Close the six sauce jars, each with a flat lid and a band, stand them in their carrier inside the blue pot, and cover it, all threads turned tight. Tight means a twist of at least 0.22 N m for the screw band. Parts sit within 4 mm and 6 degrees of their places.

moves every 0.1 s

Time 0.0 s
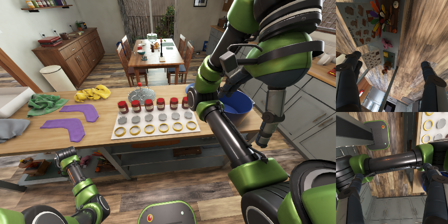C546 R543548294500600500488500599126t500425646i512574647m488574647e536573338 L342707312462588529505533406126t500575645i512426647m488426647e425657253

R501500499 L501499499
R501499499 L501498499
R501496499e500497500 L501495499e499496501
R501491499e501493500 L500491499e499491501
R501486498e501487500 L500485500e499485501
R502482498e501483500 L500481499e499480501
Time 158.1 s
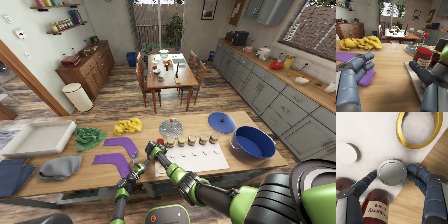C546 R487736348499600499421499439068t500457646i512542647m488543646e529653276 L451716343499513599600500501076t500547645i512454647m488454646e450660217

Rt500501500i500499500m500499500
Rt500504500i500497500m500497500
hold
Ri500497500m500497500
Rt500503500
Ri500497500m500497500
Rt500504500
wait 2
R500493499i500497500
R500485499
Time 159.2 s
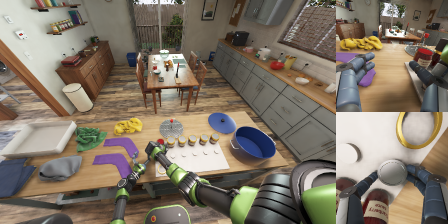C546 R487735348499600499421499439060t500461646i512539647m488539647e529653276 L451716343499513599600500501076t500547645i512454647m488454646e450660217

R500473499
R501463499
R501453500
R502447501
R504445509
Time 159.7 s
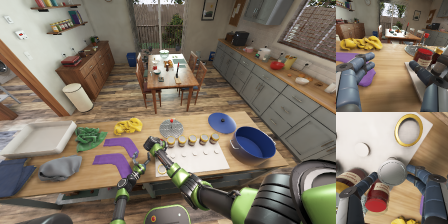C546 R487721348499600500421499439060t500461646i512539647m488539647e531655274 L451716343499512599600500501076t500547645i512454647m488454646e450660217

R507450517
R511466528500499499500
R513484533
R513500528
R510509518
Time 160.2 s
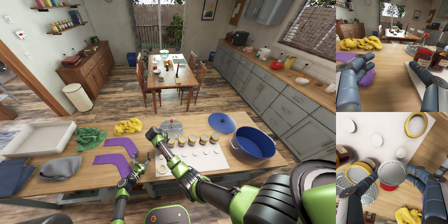C546 R491708358500600499422499438060t500461646i512539647m488539647e530652279 L451716343499513599600500501076t500547645i512454647m488454646e450660217

R506510509
R502508504
R500504502
R499503501
hold
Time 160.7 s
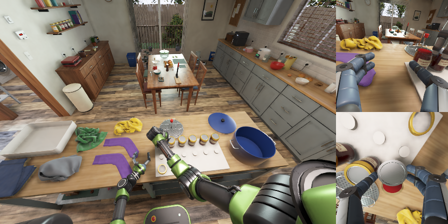C546 R492711361500600499422500438060t500461646i512539647m488539647e530652281 L451716343499512599600500501076t500547645i512454647m488454646e450660217

hold
hold
hold
R497499504
R493500510
R488500519
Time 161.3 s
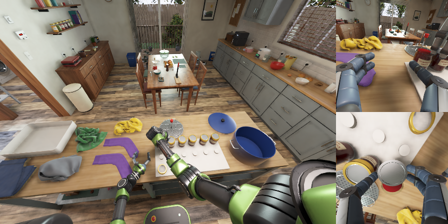C546 R491712362500600500422500438060t500461646i512539647m488539647e528651283 L451716343499512599600500501076t500547645i512454647m488454646e449660217

R485501525
R485501525
R487501521
R492502512
R496504505
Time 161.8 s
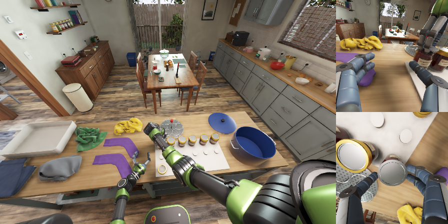C546 R485713371500600499422500438060t500461646i512539647m488539647e522643292 L451716343499513599600500501076t500547645i512454647m488454646e450660217

R500505500
R500504499
R501503499
R501502500
hold
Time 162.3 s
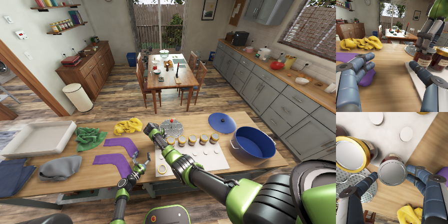C546 R485715372500600499422500438060t500461646i512539647m488539647e521642293 L451716343499513599600500501076t500547645i512454647m488454646e450660217

hold
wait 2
R501499498t500502500i500498500m500498500
R501498498t500499500i500499500m500499500
R501496499t500498500i500502500m500502500
R500493499t500497500i500503500m500503500
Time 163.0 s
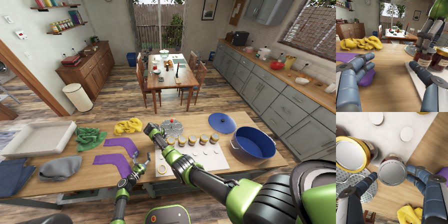C546 R485715372500600500422500438062t500460646i512539647m488539647e521642293 L451716343499513599600500501076t500547645i512454647m488454646e450660217

R500488499t500496500i500505500m500505500
R501483498t500492500i500508500m500508500
R502481492500494501500t500492500i500508500m500508500
R503482482500487501500
R505487463500477500500
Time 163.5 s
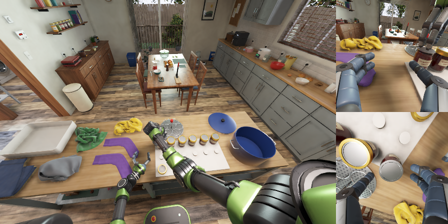C546 R485709370499600499425499434080t500451646i512548647m488548647e524645289 L451716343499513599600500501076t500547645i512454647m488454646e450660217

R506492445501470500500
R508496429501464500500
R509500421501461500500
R509510420500458500500
R509522425500456500500
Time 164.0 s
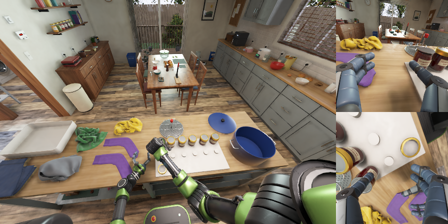C546 R488708341500600500471500404081t500450646i512549647m488549647e540659264 L451716343499512599600500501076t500547645i512454647m488454646e449660218

R508539438500457500500
R506550453500461500500
R504549467500469500500
R502540478500477500500
R501525487500486501500
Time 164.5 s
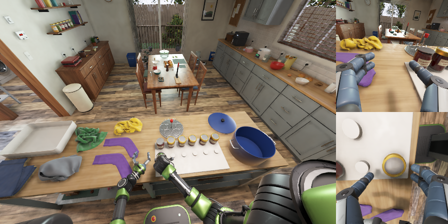C546 R490726324500600500518500402081t500450646i512549647m488549647e554662248 L451716343499513599600500501076t500547645i512454647m488454646e449661218

R500514493
R501506497
R501502498500500500500
R501500499
hold
hold
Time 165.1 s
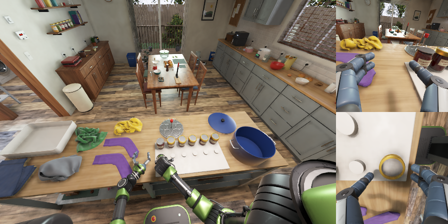C546 R490728323500600500522500402081t500450646i512549647m488549647e556662247 L451716343499513599600500501076t500547645i512454647m488454646e449661218

R500508500
R500517500
R500524500
R500523500
R500516500500500500500
